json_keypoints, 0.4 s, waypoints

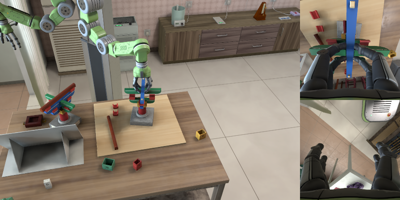R 299 -436 1016, 0 0 -100, 0 100 0, 126, tips 18 -74 147, 18 74 147, -18 74 147, -18 -74 147. L 145 608 1012, 2 4 -100, -60 80 2, 13, tips 18 15 146, 18 -14 146, -18 -14 146, -18 14 146. Base. Camera 1084 1368 1937, -61 -46 -64, -60 80 0
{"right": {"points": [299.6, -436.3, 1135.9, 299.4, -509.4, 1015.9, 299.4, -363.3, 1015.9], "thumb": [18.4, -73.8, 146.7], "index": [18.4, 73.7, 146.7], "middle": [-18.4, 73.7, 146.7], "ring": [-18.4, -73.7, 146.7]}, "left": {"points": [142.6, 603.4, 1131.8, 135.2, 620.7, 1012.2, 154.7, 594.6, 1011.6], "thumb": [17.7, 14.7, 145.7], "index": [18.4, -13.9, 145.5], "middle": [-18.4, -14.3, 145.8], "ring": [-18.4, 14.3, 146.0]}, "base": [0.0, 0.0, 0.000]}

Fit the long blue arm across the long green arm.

{"right": {"points": [298.7, -435.8, 1136.3, 298.6, -508.8, 1016.3, 298.7, -362.7, 1016.4], "index": [18.4, 73.6, 146.7], "middle": [-18.4, 73.6, 146.7]}, "left": {"points": [144.5, 601.0, 1125.8, 141.3, 612.5, 1006.0, 153.3, 596.5, 1005.8], "thumb": [17.8, -5.3, 136.6], "index": [19.4, 13.6, 131.3], "middle": [-17.4, 15.2, 130.6], "ring": [-17.4, -14.3, 131.4]}, "base": [-0.3, 0.4, 0.000]}
